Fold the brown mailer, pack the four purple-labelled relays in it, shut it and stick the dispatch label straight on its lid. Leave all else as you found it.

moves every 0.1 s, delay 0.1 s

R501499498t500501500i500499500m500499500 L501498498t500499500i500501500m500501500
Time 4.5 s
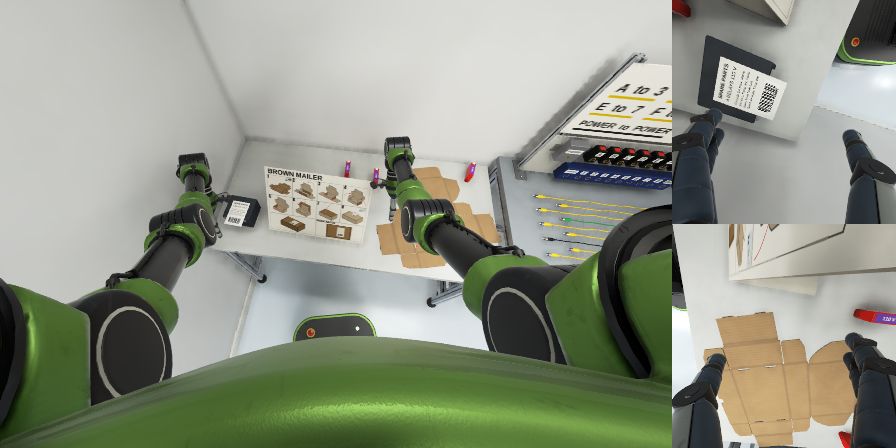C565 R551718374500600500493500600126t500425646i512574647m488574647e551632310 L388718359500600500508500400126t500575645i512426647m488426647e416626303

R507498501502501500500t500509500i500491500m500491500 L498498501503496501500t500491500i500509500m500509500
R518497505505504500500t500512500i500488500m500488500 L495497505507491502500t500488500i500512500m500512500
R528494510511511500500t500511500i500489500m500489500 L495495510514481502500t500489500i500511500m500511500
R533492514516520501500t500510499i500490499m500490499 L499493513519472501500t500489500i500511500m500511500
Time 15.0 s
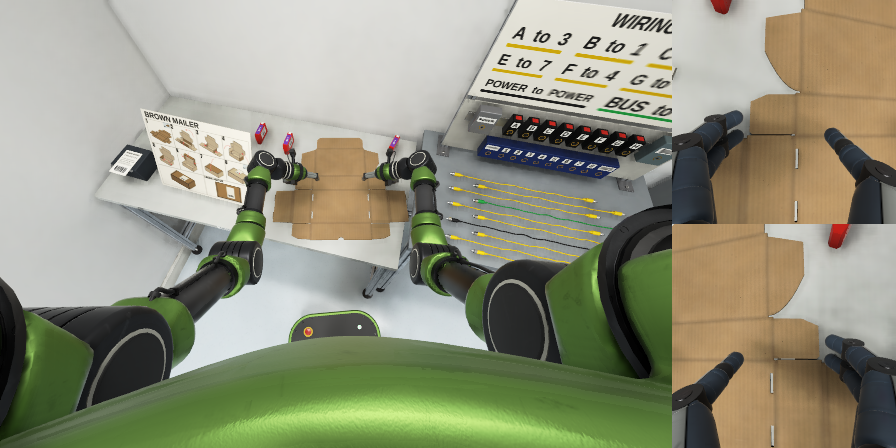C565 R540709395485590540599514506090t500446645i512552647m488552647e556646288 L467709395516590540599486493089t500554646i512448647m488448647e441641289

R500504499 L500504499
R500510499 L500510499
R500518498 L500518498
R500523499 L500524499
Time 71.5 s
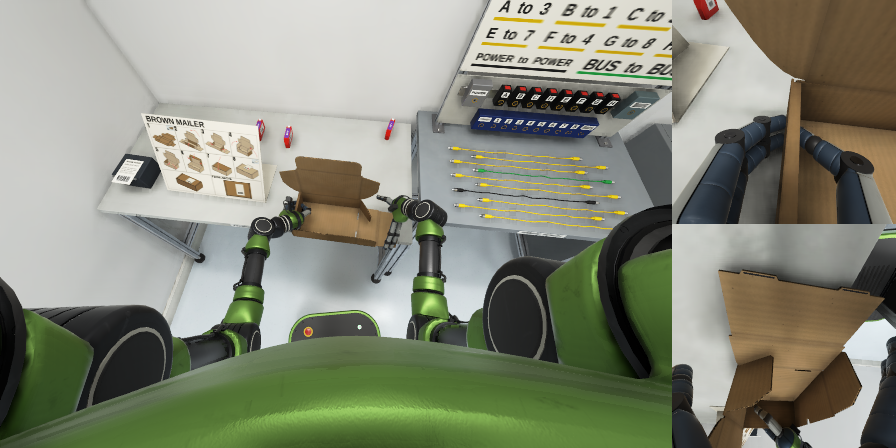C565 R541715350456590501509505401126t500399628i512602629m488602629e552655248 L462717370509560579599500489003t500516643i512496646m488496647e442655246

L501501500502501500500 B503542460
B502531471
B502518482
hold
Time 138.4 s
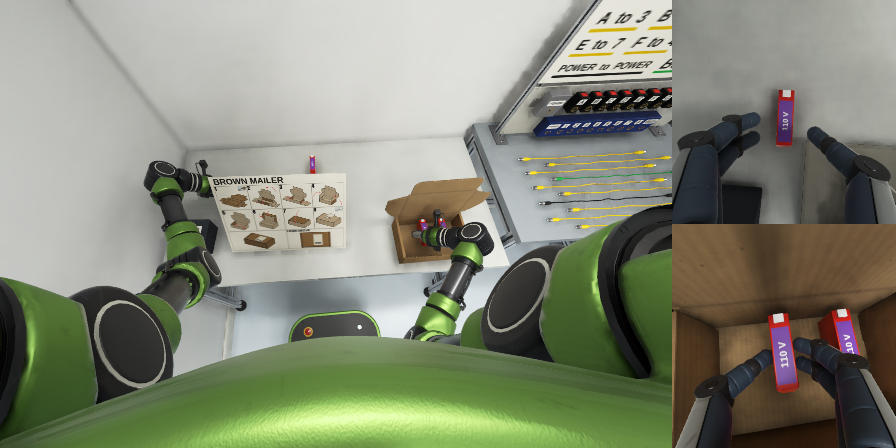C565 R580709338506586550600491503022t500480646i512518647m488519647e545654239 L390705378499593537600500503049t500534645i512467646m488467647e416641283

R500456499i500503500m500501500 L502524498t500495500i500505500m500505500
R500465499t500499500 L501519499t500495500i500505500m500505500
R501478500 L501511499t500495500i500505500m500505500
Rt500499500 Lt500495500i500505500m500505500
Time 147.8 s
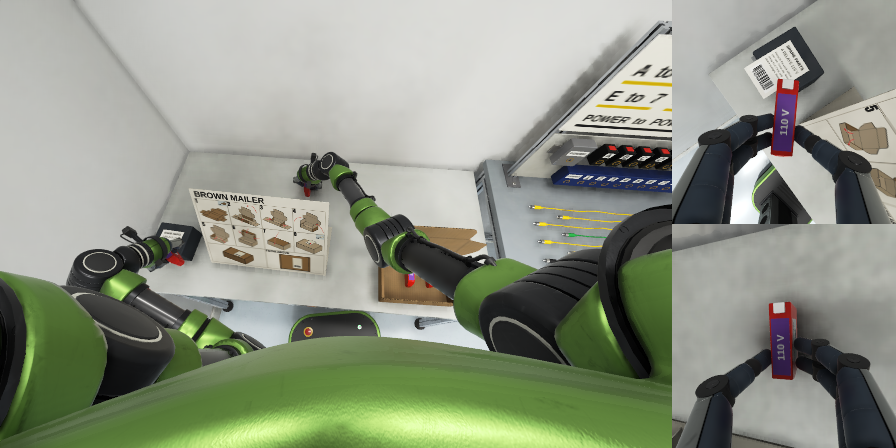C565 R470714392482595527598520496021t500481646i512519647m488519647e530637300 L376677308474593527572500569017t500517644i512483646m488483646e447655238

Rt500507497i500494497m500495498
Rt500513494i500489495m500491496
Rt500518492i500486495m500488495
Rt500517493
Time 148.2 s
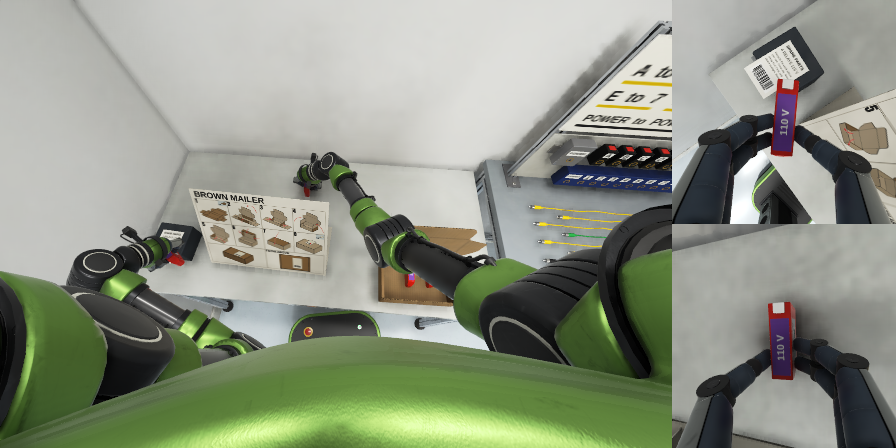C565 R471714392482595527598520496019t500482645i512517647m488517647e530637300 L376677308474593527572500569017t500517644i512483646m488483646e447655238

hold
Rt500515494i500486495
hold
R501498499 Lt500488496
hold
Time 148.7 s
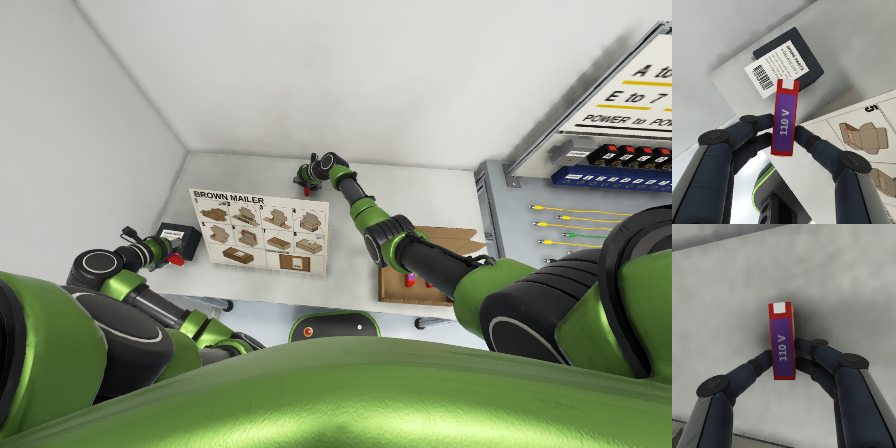C565 R471714392482595527598520496017t500483644i512517647m488518647e530637300 L376677308474593527572500569017t500517644i512483646m488483646e447655238

hold
hold
R500487499
R501473499
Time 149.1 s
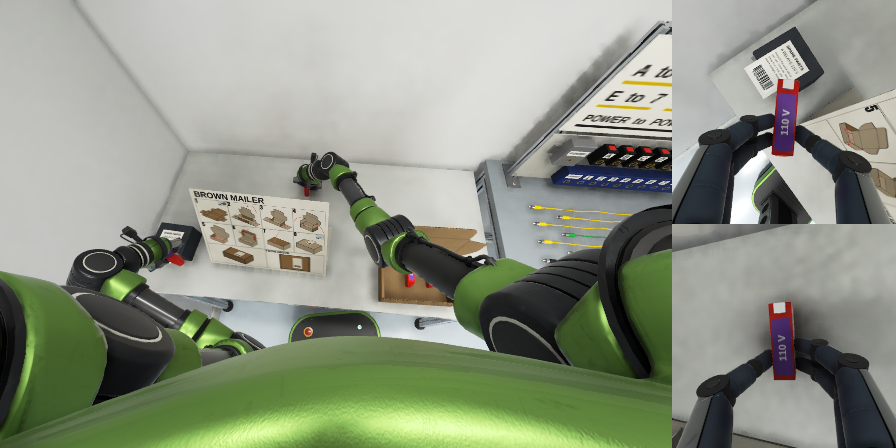C565 R471714392482595527598520496017t500483644i512517647m488518647e530637300 L376677308474593527572500569017t500517645i512483646m488483646e447655238

R504453496502500500500
R510440491503499500500
R519435484505499499500
R527436478506498498500
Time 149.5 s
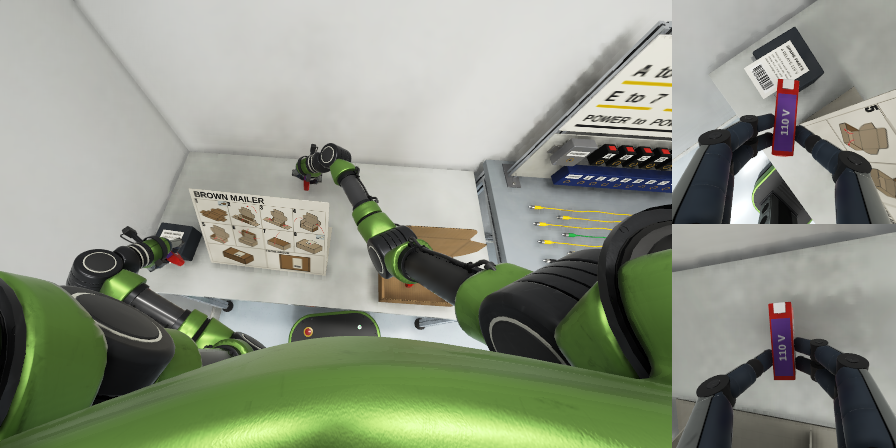C565 R472698390482594529598520497017t500483644i512517647m488518647e533640295 L376677308474593527572500569017t500517645i512483646m488483646e447655237

R534440473508497498500
R537443471508496498500
R540444470508496499500
R541445471508495500500
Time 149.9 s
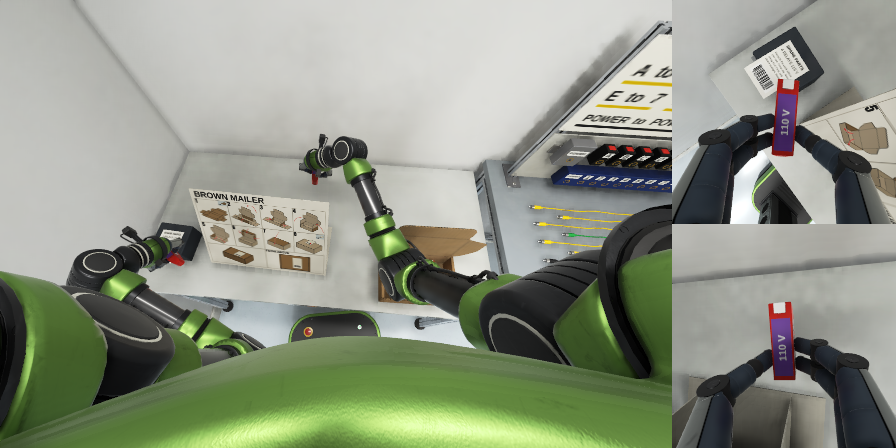C565 R483678382483591537598518502017t500483644i512517647m488518647e539647284 L376677308474593527572500569017t500517645i512483646m488483646e447655238

R541445471509495501500
R542445471509495502500t500514495m500487495
R542446471509494501500
R543446471510494501500
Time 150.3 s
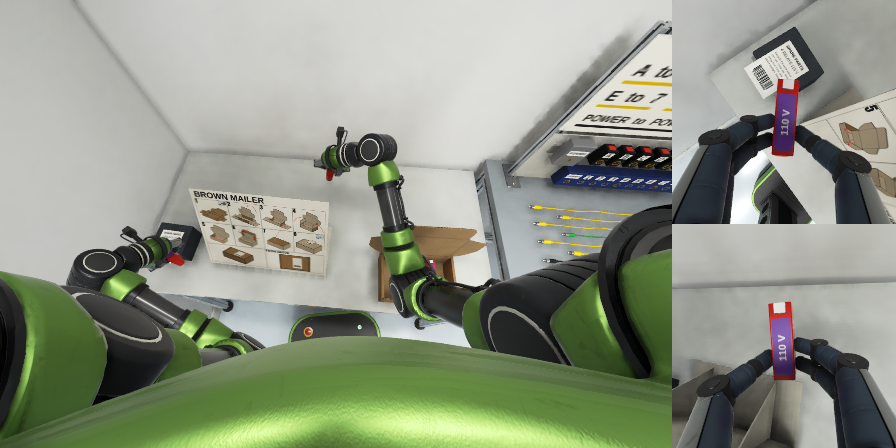C565 R496659372479587545598519509017t500483644i512517647m488517647e545651274 L376677308474593527572500569017t500517645i512483646m488483646e447655238

R543447471510494500500
R542448471510495500500
R536456475508496500500
R528465481506498500500
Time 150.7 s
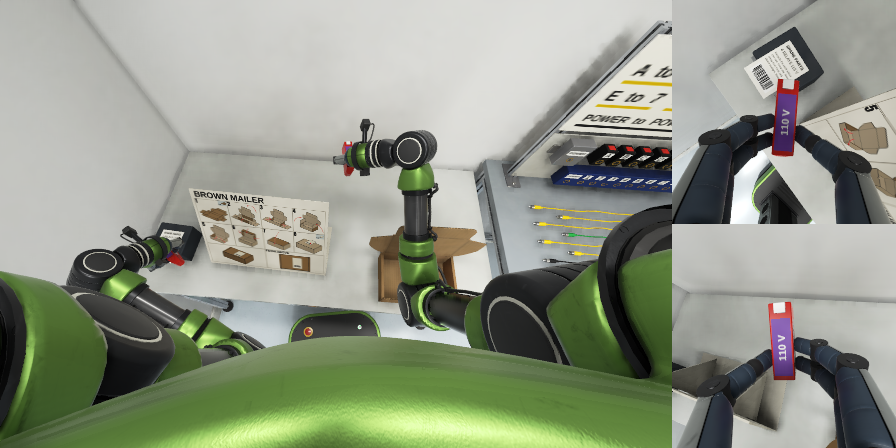C565 R510641363476581554597517518017t500483645i512517647m488517647e549653269 L376677308474593527572500569017t500517645i512483646m488483646e447655238

R517479488504499500500
hold
hold
hold
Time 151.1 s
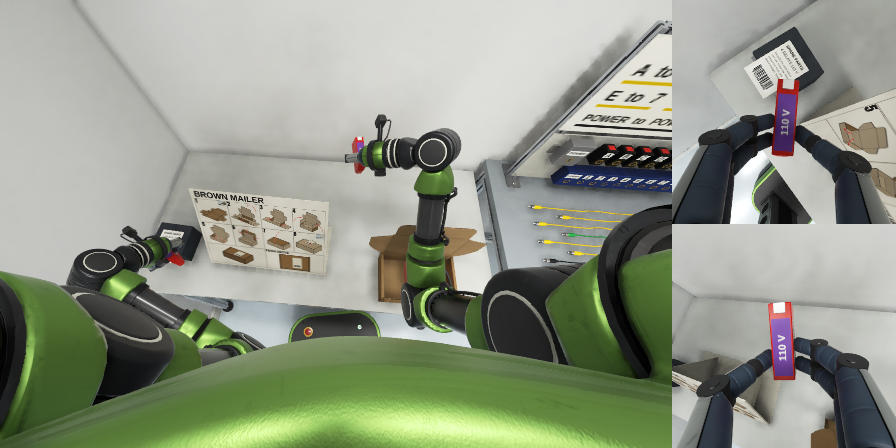C565 R516634359475578557597517520017t500483645i512517647m488517647e551653268 L376677308474593527572500569017t500517645i512483646m488483646e447655238

hold
B496496499
B489490497
B480483494
R505498496 B472477491
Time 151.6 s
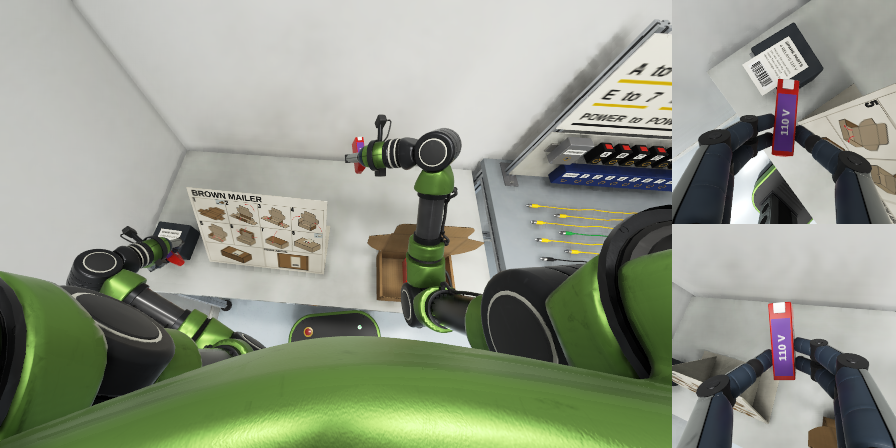C565 R516635358475578557597516520017t500483645i512517647m488517647e551653267 L377677307475593527572500569017t500517645i512483646m488483646e447655237

B464471489
B458465487
B453461486
B449458485
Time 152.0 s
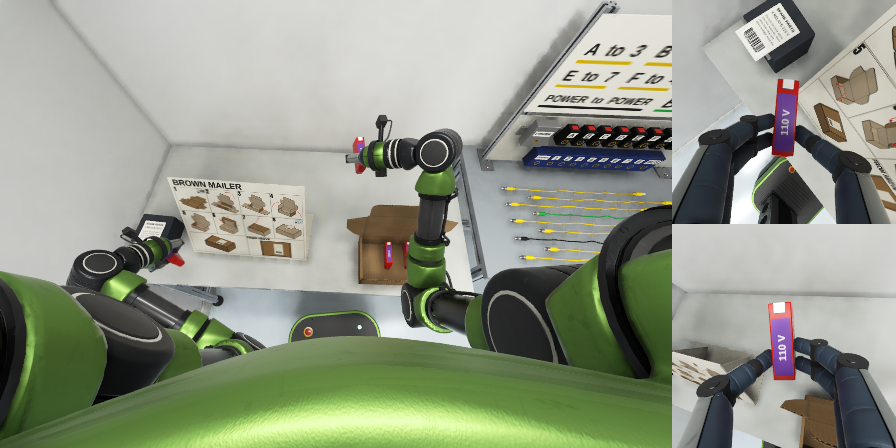C565 R516634359475578557597516520017t500483645i512517647m488517647e549653270 L377677307474593527572500569017t500517645i512483646m488483646e445655239

B446457484
B445455483
B446455483
B448457484
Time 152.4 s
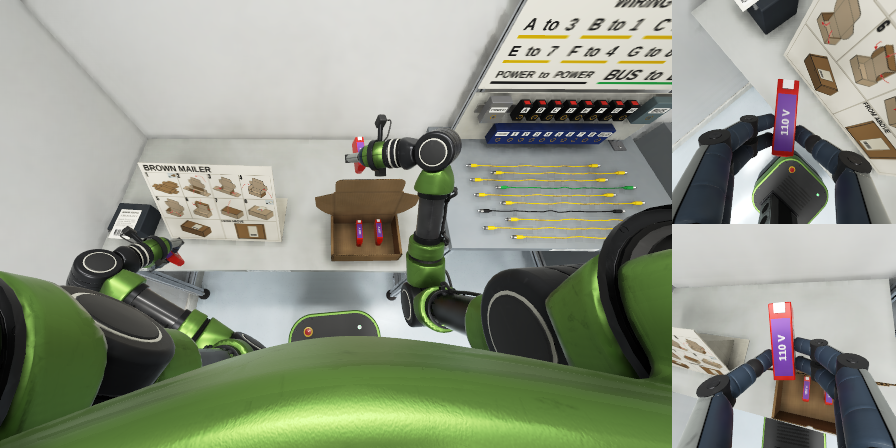C565 R516634359475578557597517520017t500483645i512517647m488517647e548653271 L376677308474593527572500569017t500517645i512483646m488483646e444655240

B451460485
Rm500486494 B455463487
B461467488
B467473490
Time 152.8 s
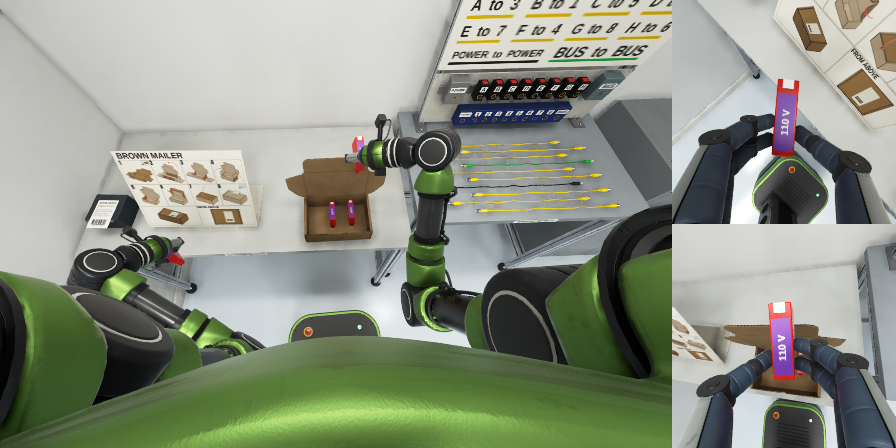C565 R515634360475578557597517520017t500483645i512517647m488517646e548653271 L376677308474593527572500569017t500517645i512483646m488483646e444655240

B475479492
B483486495
B492493497
hold
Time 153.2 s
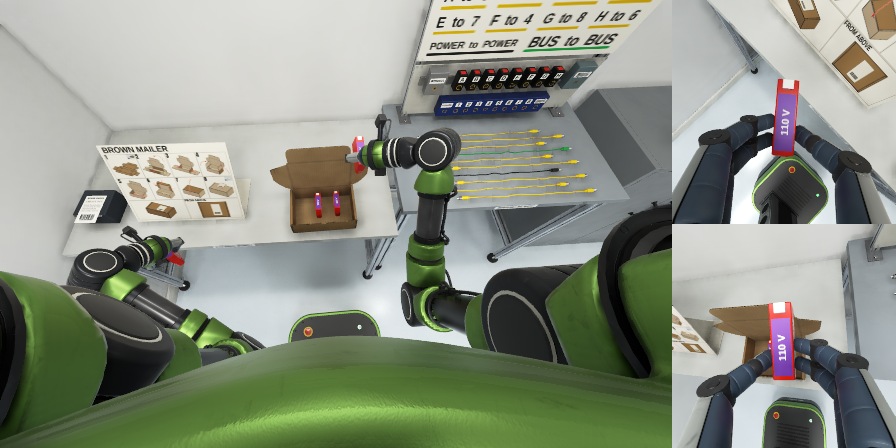C565 R515634360475578557597517520017t500483645i512517647m488517646e549653270 L376676309474593527572500569017t500517645i512483646m488483646e445655239

hold
hold
hold
hold
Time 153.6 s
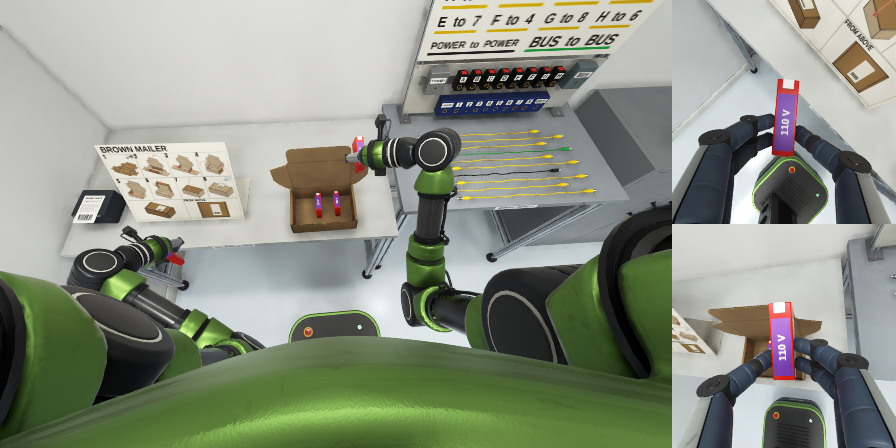C565 R516635359475578557597516520017t500483645i512517647m488517646e551653268 L376677308474593527572500569017t500517645i512483646m488483646e447655237

hold
hold
hold
Rt500513496i500485495
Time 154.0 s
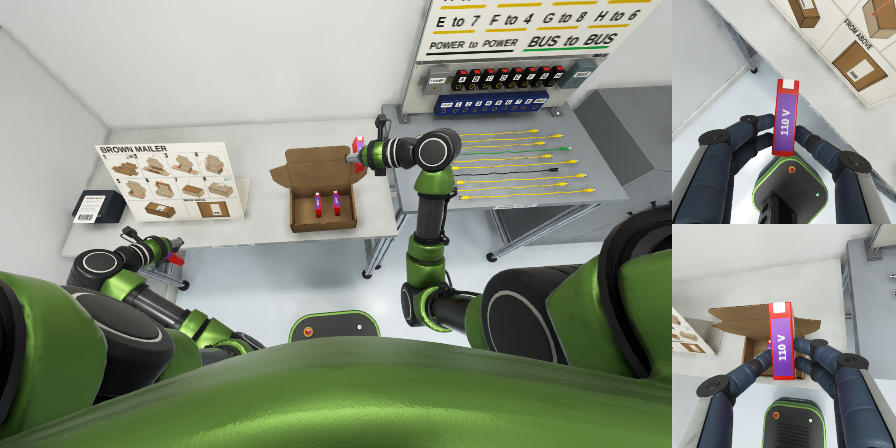C565 R516634359475578557597517520017t500483645i512517647m488517646e550653268 L376677308474593527572500569017t500517645i512483646m488483646e447655238

hold
hold
hold
R496509498498500500500 L512500504500504500500
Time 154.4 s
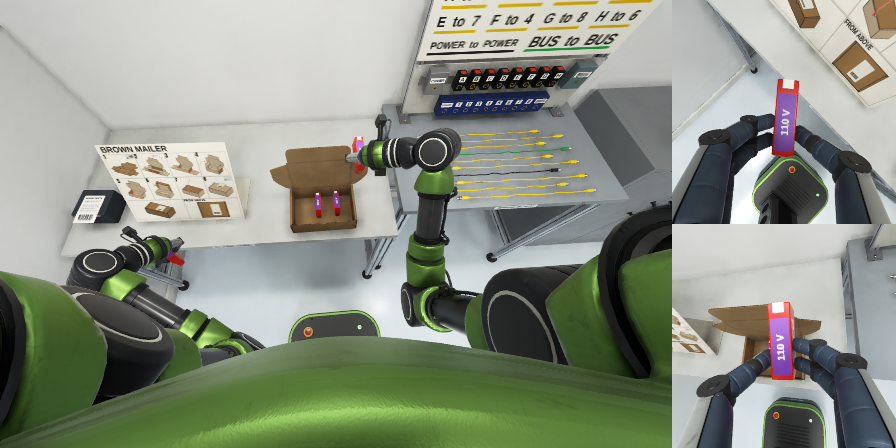C565 R516634359475578557597517520018t500482645i512516647m488517646e551653268 L376677308474593527572500569017t500517645i512483646m488483646e447655238

R490522497496500500500 L525501511500509500500
R482539496492500499500 L543502519500515500500
R477550495490500499500 L556502525500520500500
R474558495488500499500 L565503529500523500500
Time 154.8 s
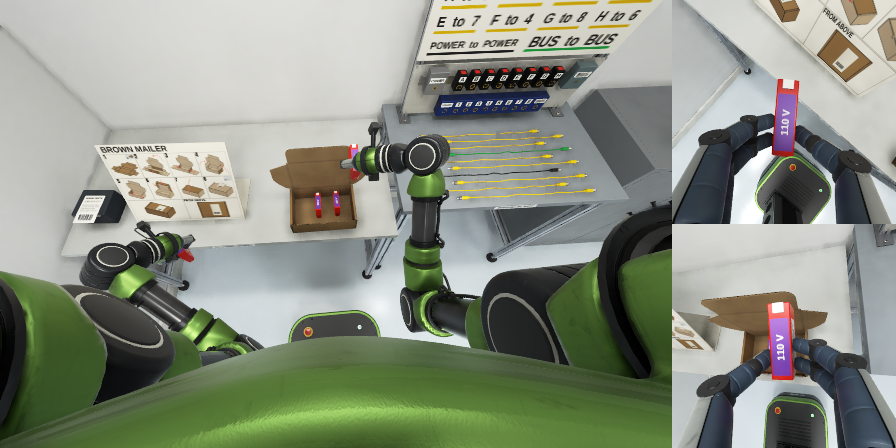C565 R512643359475582552597517519018t500482645i512516647m488516646e550653266 L385677312477593529579500561017t500517645i512483646m488483646e448655236

R473561495487500499500 L568504530501524500500
R472562495487500499500 L569504531501524499500
R472561494487500499500t500515494i500487494m500488495 L569504531501524499500
R472562494488500500500 L568504531500525499500
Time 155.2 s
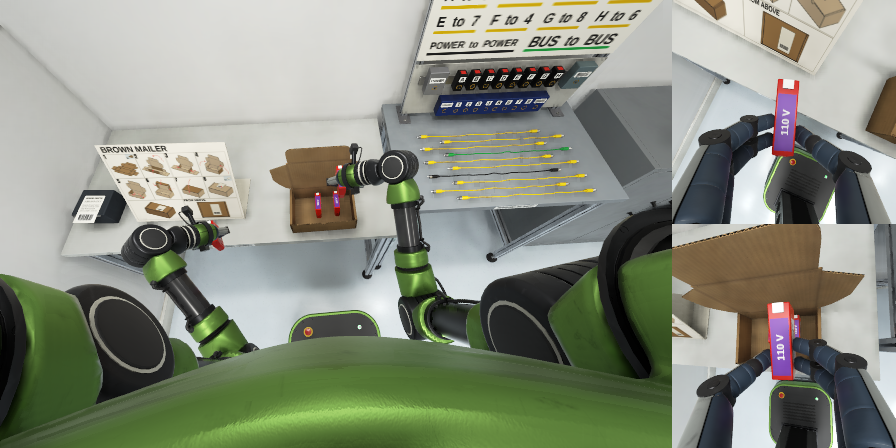C565 R502664357477589539597519516018t500482645i512516647m488516646e549654262 L408679323485593534593501537017t500517645i512483646m488483646e449654232

R473560494488500500500 L566503530500524499500
R477551495490500500500 L557503526501521499500
R482539496492500499500 L545502520501516499500
R489523497 L527501512501510499500
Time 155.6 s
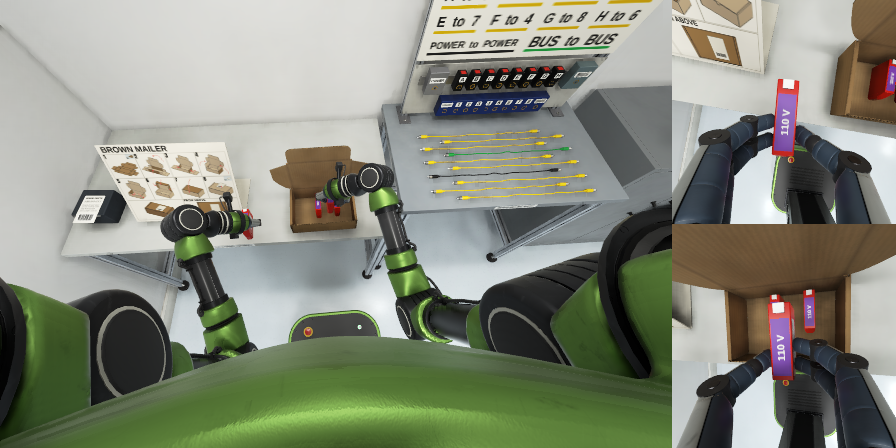C565 R493684355477594527597520513017t500483645i512517646m488517646e548654262 L430680332495593537599501512017t500517645i512483646m488483646e445655233

R495510498498500500500 L513500505
hold
L501499499
hold
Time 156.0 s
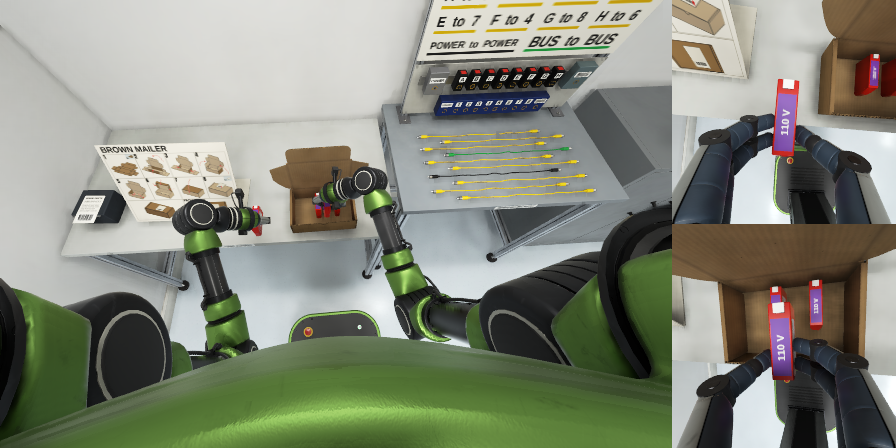C565 R491688355478594524597520512017t500483645i512517646m488517646e547654263 L435681335498593537600500505017t500517645i512483646m488483646e444655234

hold
R501508499
R501518499
R501532498500499500500
R501541498
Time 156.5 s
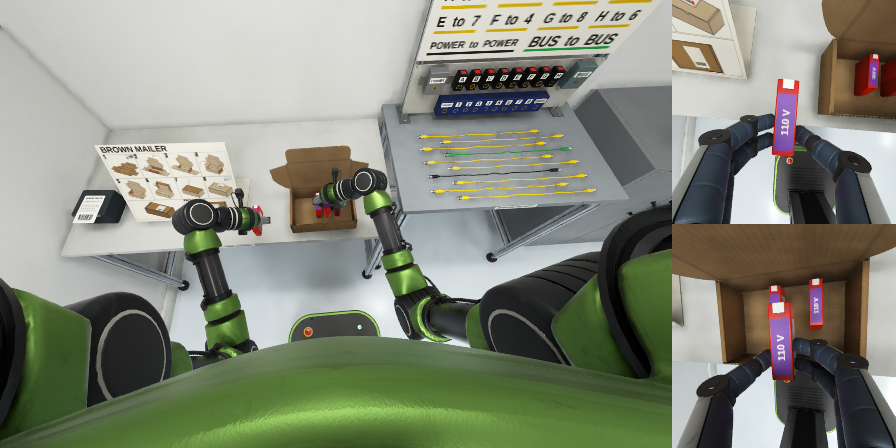C565 R491691355477594524597520513017t500483645i512517646m488517646e548654262 L435681335498593537600500505017t500517645i512483646m488483646e444655234

R501548498
R501548499
R501537499
R501524499
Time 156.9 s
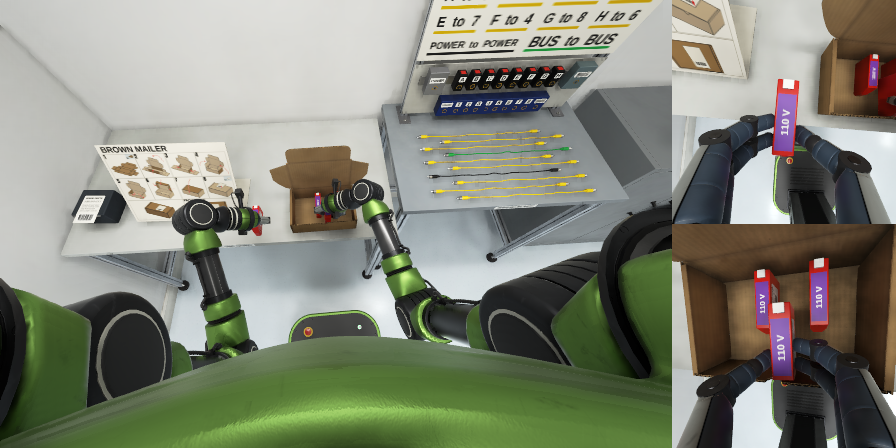C565 R491706355477595523597520513017t500483645i512517646m488517646e548654262 L435681335498593538600500505017t500517645i512483646m488483646e444655234

R500513499 Lt500486495m500511496
R500507499
R500503499
hold
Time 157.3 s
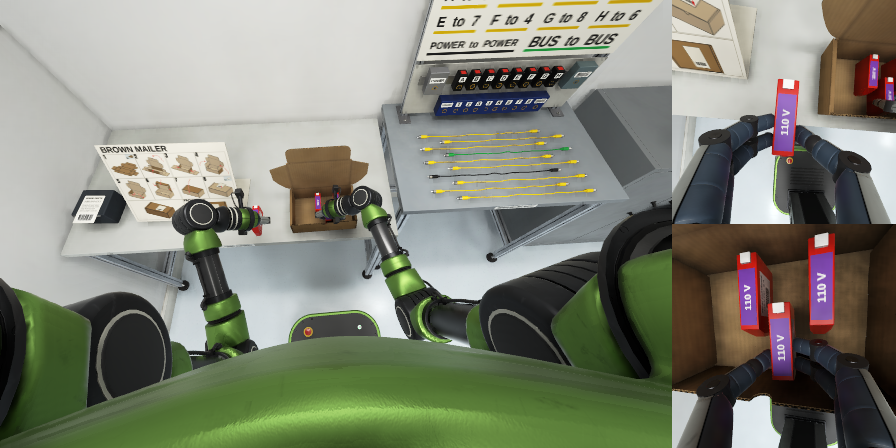C565 R492713355477594524597520513017t500483645i512517646m488517646e548654262 L435681335498593538600500505017t500517645i512483646m488483646e444655234

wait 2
Rt500511496i500490496m500490496
Rt500504499i500496499m500497499
Rt500499500i500501500m500501500
Rt500498500i500502500m500502500
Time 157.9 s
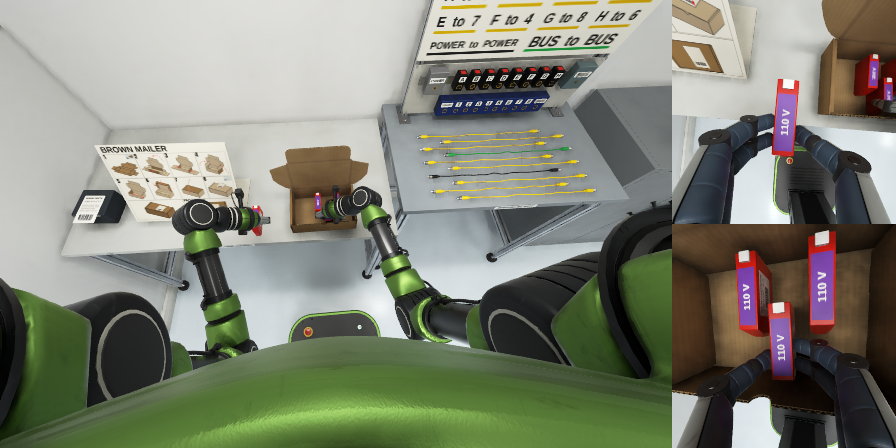C565 R492713355477594524597520513018t500482645i512517646m488517646e548654262 L435681335498593538600500505017t500517645i512483646m488483646e444655234

Rt500497500i500503500m500503500
hold
Rm500501500
hold
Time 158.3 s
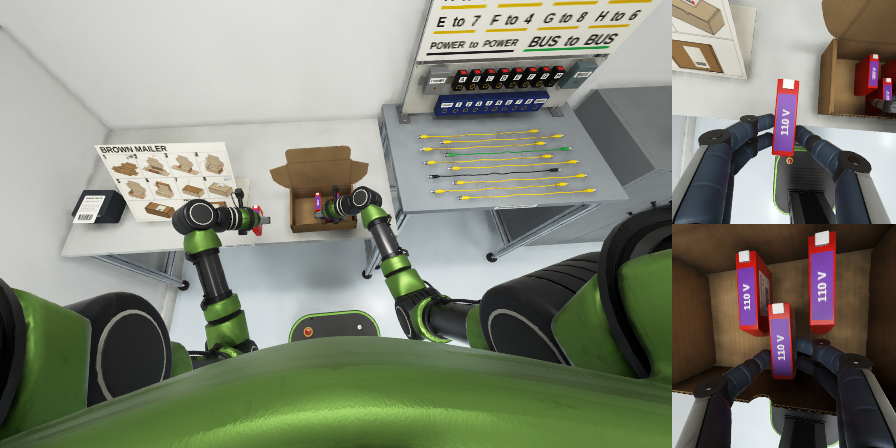C565 R492713355477594524597520513024t500479645i512520647m488520646e548654262 L435681335498593538600500505017t500517645i512483646m488483646e444655234

R500498499
R500488499
R500474500 L502499500
R501455501503497497500 L510501504
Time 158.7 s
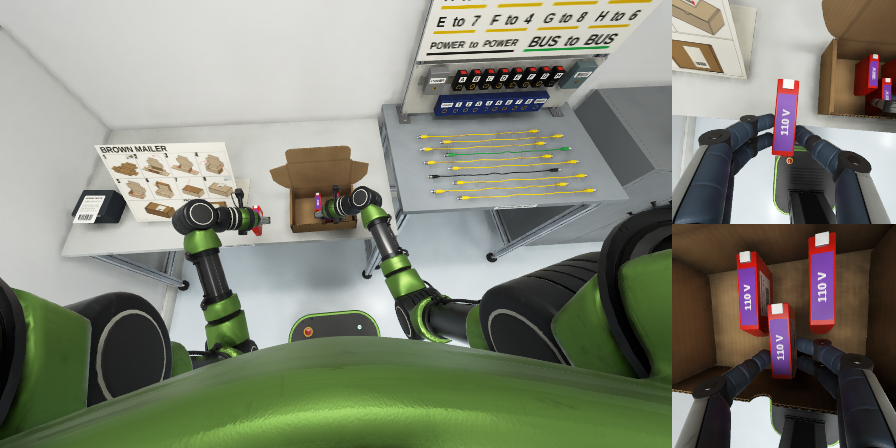C565 R492712355477594524597520513025t500479645i512521647m488520646e548654262 L435681335498593538600500505017t500517645i512483646m488483646e444655234

R502441502506494494500 L521503509
R503436505512486486500t500499500 L535506517
R505439509517480480500i500501500m500501500 L547508523500499500500
R506446512521475475500 L554509527
